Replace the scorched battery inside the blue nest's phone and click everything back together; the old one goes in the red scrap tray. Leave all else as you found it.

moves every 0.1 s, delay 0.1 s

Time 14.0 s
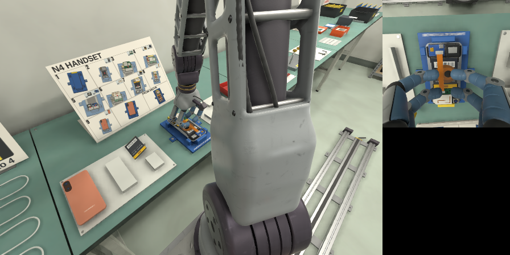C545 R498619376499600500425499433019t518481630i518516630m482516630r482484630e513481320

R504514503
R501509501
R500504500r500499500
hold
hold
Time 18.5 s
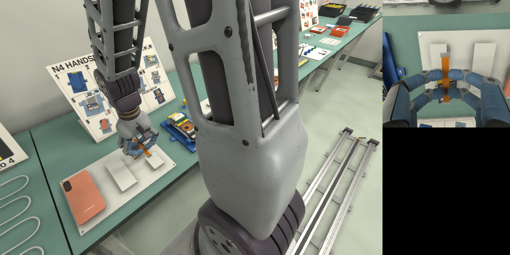C545 R458617341501600500426501433006t518488630i518511630m482509629r482490629e498478303

R465512469
R475520478
R486525488
R494522495
R498514499
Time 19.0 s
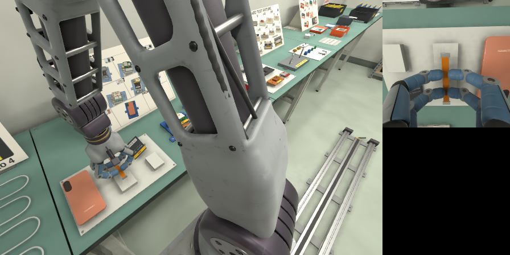C545 R443625327501600500426501433006t518488630i518511630m482509629r482490629e485482302

R500507500i500488492r500510495
hold
hold
hold
hold
R500501500t500505497i500491495m500493496r500507497
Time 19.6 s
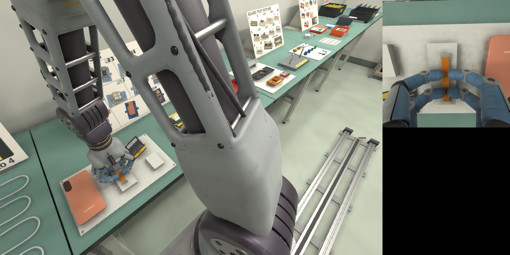C545 R442629326501600500426500433006t518488630i518511630m482509630r482490630e482484303

Rt500502499i500497499m500497499r500503499
R500501500t500499500i500501500m500501500r500499500
R500502500
R500503500
R500503500
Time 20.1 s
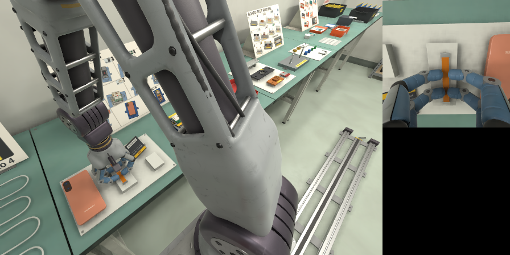C545 R442630326500600500426500433008t518487630i518511630m482509630r482490630e481484304

R500502500
Rm500502501r500498501
Rt500499500i500501500m500503501r500497501
Rt500495500i500505500m500508501r500492501
Ri500506501m500511502r500490502
Rt500495501i500506501m500510502r500489502
Ri500505501r500491502
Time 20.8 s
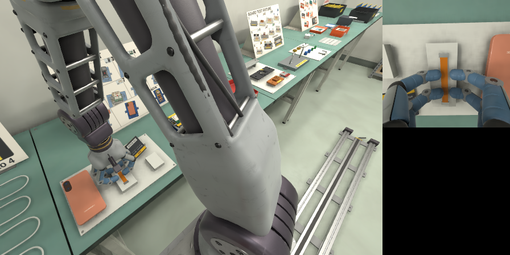C545 R442630326500600500426500433015t518484630i518515629m482515629r482486629e481484304

Rt500499501i500504501m500504501r500492503
Ri500503501m500503501
Rr500498502
Rr500499502
R500499500t500503500i500498500m500498500r500502500
R500495500t500506498i500493497m500493497r500507497
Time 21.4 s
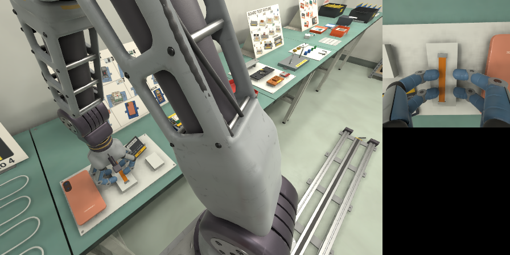C545 R442630326500600500426500433021t518481630i518519630m482520630r482479630e481484304

R500488500t500508496i500488494m500488494r500512494
R500482500t500498501i500501501m500500501r500501501
R500481500t500495502
R500483501r500495503
R501490501
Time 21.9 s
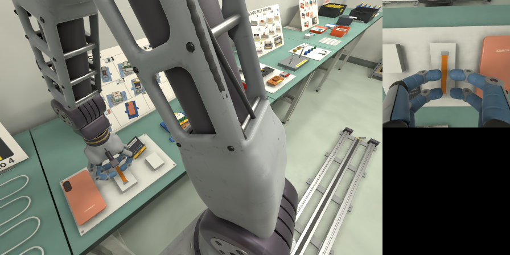C545 R442623326500600500426500433015t518484630i518515629m482515629r482484630e486481301

Rr500499500
hold
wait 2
Rt500494506i500507506m500507506r500493506
Rt500478515i500524516m500524516r500476516
Rt500458517i500543517m500543517r500457517
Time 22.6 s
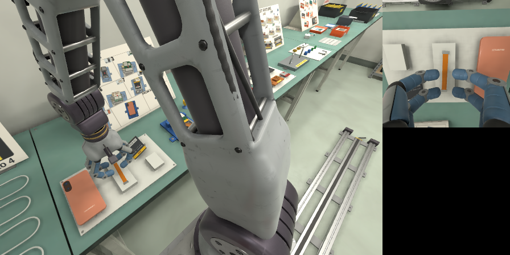C545 R442621327500600500426500433020t518482631i518518631m482518631r482482631e488480300

Rt500455510i500547509m500547509r500453509
Rt500467501
Rt500484497i500516497m500517497r500484497
Rt500494498
hold
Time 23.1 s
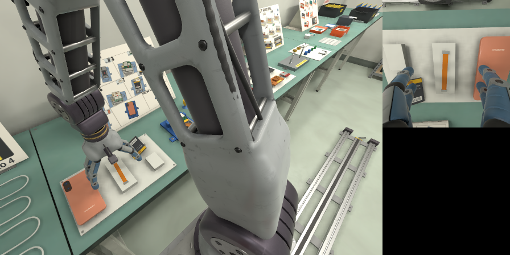C545 R442621327500600500426500433125t518430648i518570648m482570648r482430648e488480300

R500499500t500505500i500499500m500499500r500502500
R500496500t500510500i500495500m500494500r500506500
R501492501t500512500i500491500m500491500r500509500
R507489507t500510500i500490500m500490500r500510500
R515488514t500507500i500490500m500490500r500510500
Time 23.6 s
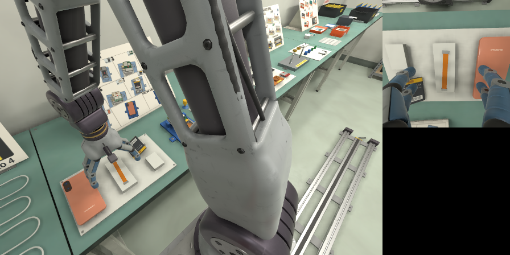C545 R442619327500600500426500433116t518436647i518568647m482568647r482433647e489479299

R525491521t500505500i500490500m500490500r500511500
R531496527t500504500i500489500m500489500r500511500
R535499530t500504500i500489500m500489500r500511500
R537500532t500506500i500489500m500489500r500511500
R537500533t500507500i500489500m500489500r500512500
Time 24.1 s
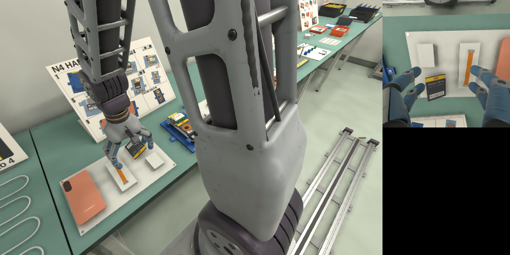C545 R454616337500600499426500433092t518445647i518553647m482554647r482448646e499477302

R537500533t500508500i500488500m500488500r500512500
R538500533t500508500i500490500m500490500r500505500
R538500533t500508500i500495500m500495500r500505500
R537500532t500508500i500497500m500497500
R537500532t500504500m500498500
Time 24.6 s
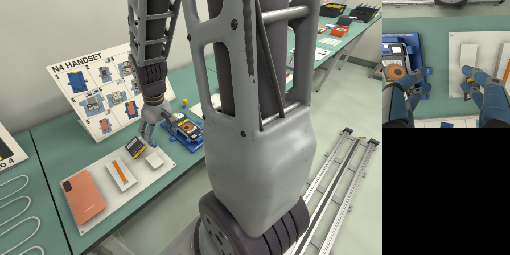C545 R476615357500600499426499433064t518457647i518537647m482537647r482462646e506477309

R536501531t500505500
R533502530t500503499i500495499m500495499r500505499
R527504524t500508499i500488498m500488498r500512498
R521507518t500501500i500499500m500499500r500501500
R512509511i500504501m500504501r500496501
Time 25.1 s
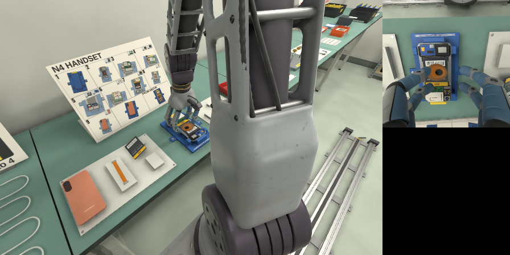C545 R493616372499600499426499433053t518464646i518534646m482533646r482466646e512480317

R505508505
R501505501
R500502500500501500500i500501500
hold
hold
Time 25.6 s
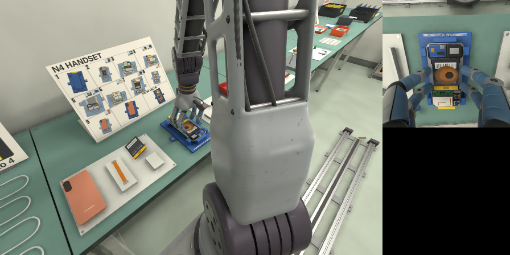C545 R498620376500600499426500433054t518465647i518535647m482535647r482465647e513481321

R500503500501500500500
R500506501501500501500
R500507501
R500507500
hold
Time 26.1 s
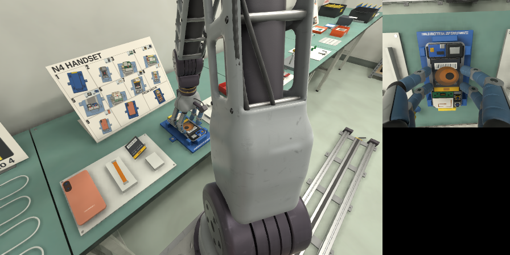C545 R497621376499600500426499433054t518465647i518535647m482535647r482465647e513482323

hold
R500501500
Rt500504500i500496500m500496500r500504500
Rt500505500i500495500m500495500r500505500
Rt500500499m500495500r500505500
Rt500501500i500499500m500498500r500501500
Rt500507499i500491498m500490498r500509498
hold
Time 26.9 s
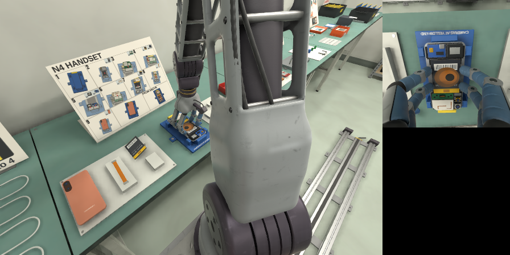C545 R497623376499600500425499433051t518466647i518533647m482533647r482466647e513482324

hold
Rt500507499i500492499m500491498r500508499
R500502500i500491499m500490498r500510499
Rt500505499i500490498m500489498r500511498
Rt500506498i500488497m500488497r500513497
R500502500t500507498i500487497m500486497r500514497
R500500500t500508498i500485497m500485496r500516496
R500497500t500509498i500484496m500483496r500517496
R501492500t500510497i500483495m500482495r500518495
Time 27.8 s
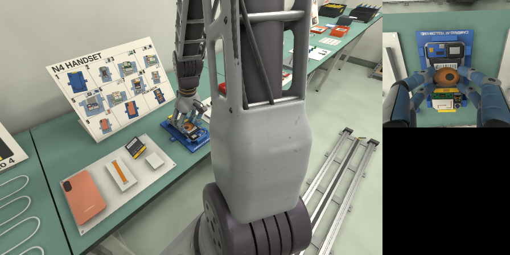C545 R497622376499600500425500433040t518473646i518529646m482529646r482470646e513482323

R505486505500502500500t500511497i500482495m500481495r500520495
R511482512500506500500t500512496i500480494m500480493r500521493
R519484521500511500500t500513496i500479493m500478493r500523493
R528491530500516500500t500514496i500478493m500477493r500524493
R534497536500521500500t500515495i500476492m500476492r500525492
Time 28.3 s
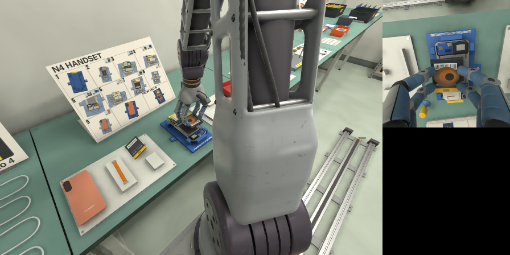C545 R502615381499600501420499440040t518473646i518529646m482529646r482470646e516481321

R536499537500524500500
R535499537500526499500
R533499535500527499500
R531500534500527500500
R530500533500527500500
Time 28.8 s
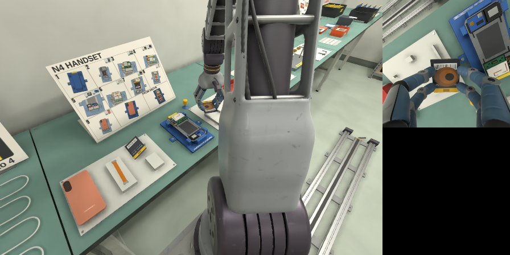C545 R520614401499600500402499481040t518473646i518529646m482529647r482470646e523486332

R530500532500527499500
R530500531501526499500
R530500532501526500500
R531500533500527500500
R532500534500527500500
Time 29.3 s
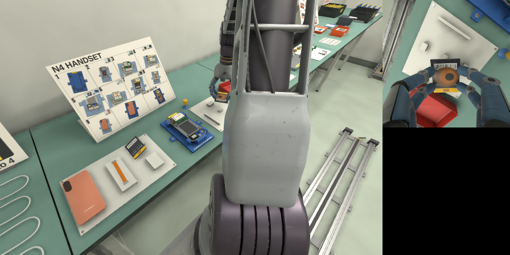C545 R535614417499600500404499527040t518473646i518529646m482529647r482470646e531494344

R533500535500527499500
R534500536500525499500
R534500537501523500500
R531500533501519500500
R526501527501514499500
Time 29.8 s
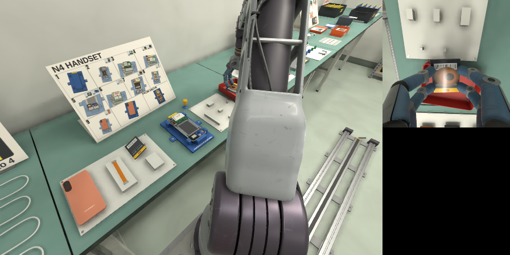C545 R555614439499600500431500572040t518473646i518529646m482529647r482470646e540507356

R519503520501510499500
R512504513
R506504507500502500500
hold
hold
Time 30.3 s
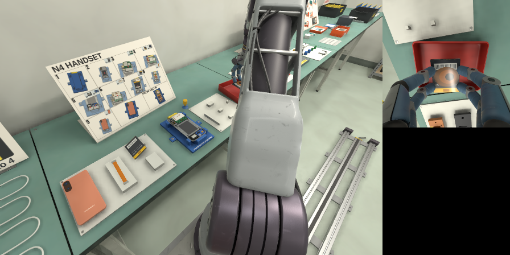C545 R564616448500600500444500583040t518473646i518529646m482529647r482470646e545517363

hold
hold
R497502501
R494505501
R492513502
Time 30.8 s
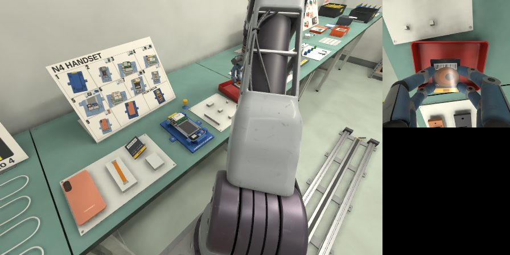C545 R563616449500600500444500583040t518473646i518529646m482529647r482470646e545517363

R493519502
R495523501
R498522500
R500518500
R500511500
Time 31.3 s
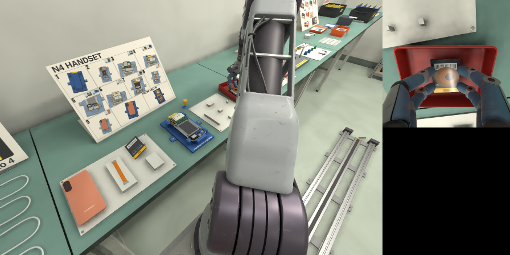C545 R560627449500600500444500583040t518473646i518529646m482529647r482470646e544521366

R500505500
Ri500477492
Rt500510497i500483495m500483495r500519495
Rt500501500i500496499m500495499r500506499
Rt500494500i500504500m500504500r500497500
Rt500493500i500506500m500506500r500496500
Rt500493501i500507501m500507500r500495500
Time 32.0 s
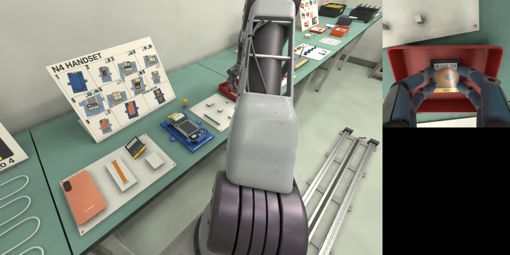C545 R560629449500600500444500583043t518470646i518529646m482529646r482469646e544523367

Ri500504500m500504500r500497500
Rt500499500i500501500m500501500r500499500
Rt500501500
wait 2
R500495500
R500489500
R499479499500501500500
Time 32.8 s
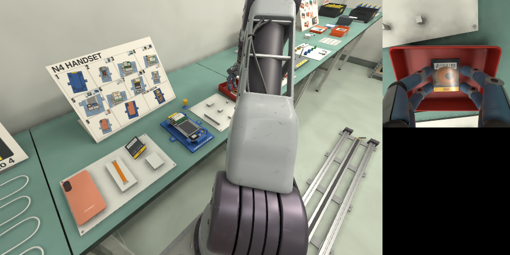C545 R560627449500600500444500583052t518466647i518534646m482534646r482466646e544522367

R496471496500502500500t500499500i500501500m500501500r500499500
R485468487501505499500
R473474477501507499500
R464484470501509499500t500499500
R460495466502512499500
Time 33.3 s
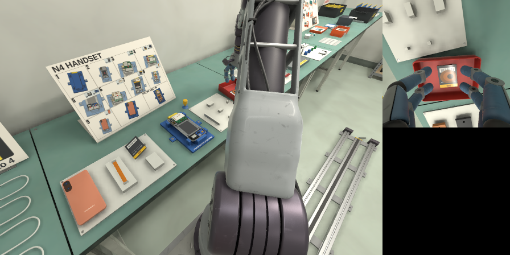C544 R552607444501600502449499586053t518465647i518535646m482535646r482465646e538503359

R458499464502513499500
R458500464502514499500
R458500465503515499500
R458500465503515499500
R458500464503516499500
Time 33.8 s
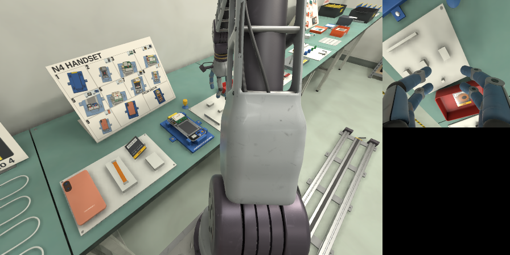C545 R530613423505600506476495597054t518465647i518535646m482535646r482465646e527495345

R458500464503517499500
R458499464504517499500
R458500465504517499500
R458500465504517500500
R458500464504517500500
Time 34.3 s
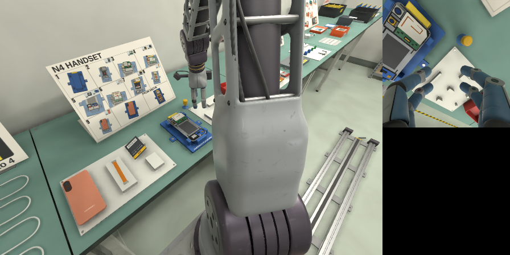C545 R507613403510599511507488599054t518465647i518535646m482535646r482465646e516486331

R458500464505518500500
R458500465505518501500
R458500464505517501500
R458500464505516501500
R458500465504515501500
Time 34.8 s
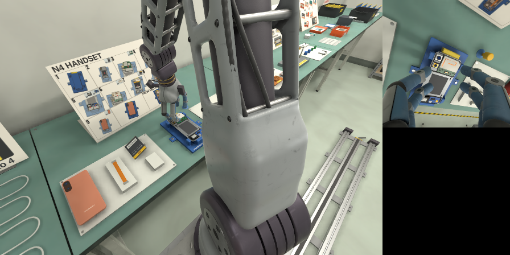C545 R484613383515597517537479590054t518465647i518535646m482535646r482465646e505481318

R458500465504515501500
R458500464504514501500
R458500464504513501500
R459501465504512502500
R461503467503510502500
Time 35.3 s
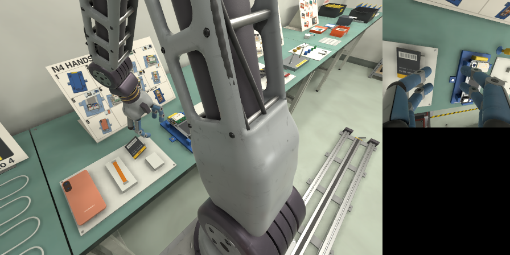C545 R462613364519596521559472575054t518465647i518535646m482535646r482465646e495480309

R468509473502508501500
R477515480501505501500
R488515489501503501500
R496512496
R499507499
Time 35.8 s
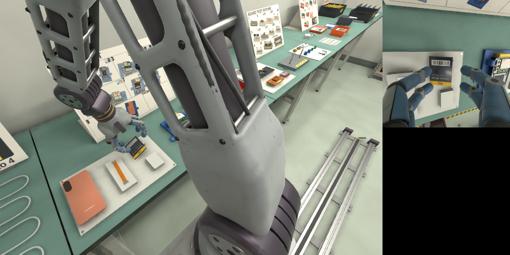C544 R448610353520595522567470568054t518465647i518535646m482535646r482465646e483475306

hold
hold
hold
R497502499501501498500
R495506498502503496500
R495511498503504494500
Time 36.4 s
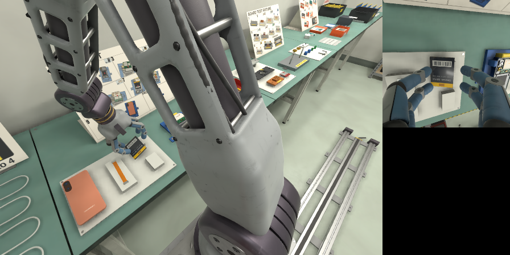C545 R449620352521595523568469567054t518465647i518535646m482535646r482465646e483484307

R497513499504504494500
R500512500503502496500
R502509502
hold
R500502500
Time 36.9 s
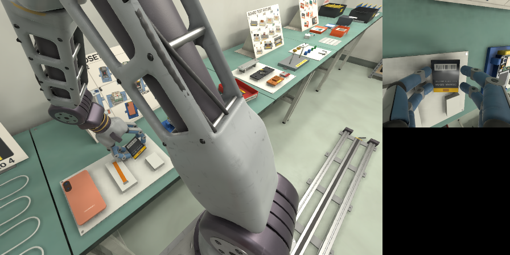C545 R448626352529592526568461562054t518465647i518535646m482535646r482465646e475489309

R500501500
Rt500503500i500497500m500497500r500503500
Rt500505500i500495500m500495500r500505500
hold
Rt500505500i500495500m500495500r500505500
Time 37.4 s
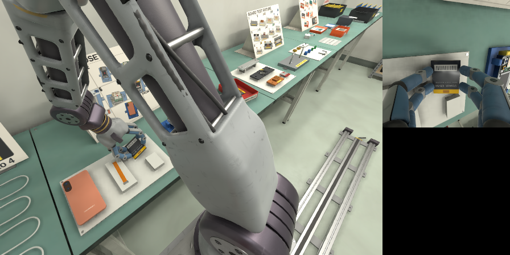C545 R448626352529592526568461562049t518468646i518533646m482533646r482467646e475489309

Rt500505500i500501500m500501500r500505500
Rm500501500r500505500
Rt500502499i500495499m500495499r500505499
Rt500508498i500484497m500484497r500514497
Rt500514495i500475493m500475493r500523493
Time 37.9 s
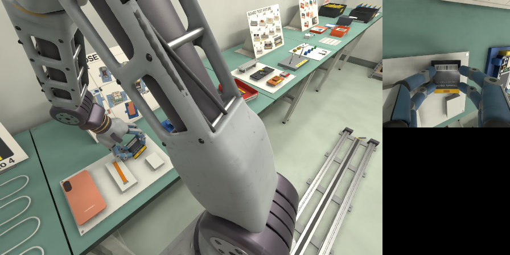C545 R448626352529592526568461562040t518474646i518530646m482530646r482471647e475489309

Rt500516495i500475492m500474492r500525491
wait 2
R500500500
R500497500
R500492500
R501487501499499500500
R507481503496491498500
R513477506493481496500
